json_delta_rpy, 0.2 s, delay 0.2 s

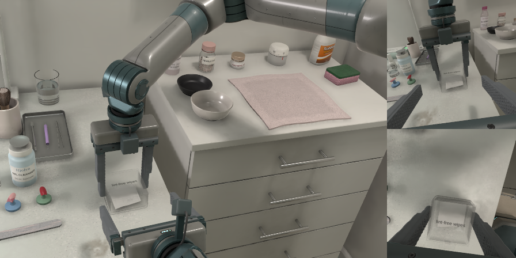R 553 -446 32, 0 -1 -100, -100 -4 0, 85. L 550 -318 90, 3 -94 -34, -100 -4 0, 128. Camera 723 266 701, -34 -75 -57, -94 34 11

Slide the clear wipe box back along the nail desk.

{"right": {"position": {"x": -1.7, "y": -9.3, "z": 8.5}, "rotation": {"roll": 0.1, "pitch": -0.2, "yaw": 0.5}, "grip": 0.63}}
